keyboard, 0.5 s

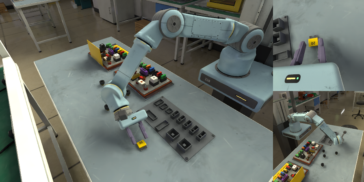R -36 507 324, 40 51 -76, -88 0 -47, 36. Base. Camera 533, -4 65 76, 100 6 0

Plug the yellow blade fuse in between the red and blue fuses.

> d2 f9 w1 x36
